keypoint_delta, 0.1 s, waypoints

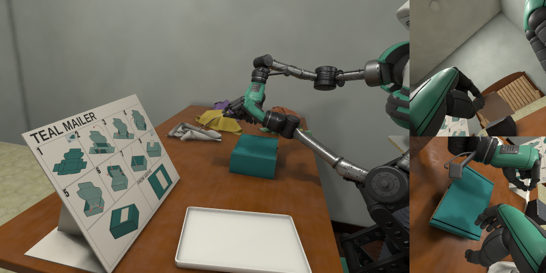R 224 286 1113, 10 98 20, -42 22 -88, 52, tips 15 13 124, 21 80 125, 4 80 125, -12 81 122, -28 83 109. L 86 241 975, -88 41 26, 39 91 -12, 0, tips 16 -43 123, 17 -53 124, 7 -45 63, -10 -43 56, -22 -42 51. Base. Camera 434, 2 32 95, 100 -5 0

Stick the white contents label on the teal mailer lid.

R500499500503499504498502497t500499499m500499500r500500500l500500500 L608510521499500500499500500t504487495i502515493r501501501l500500500 B500500500
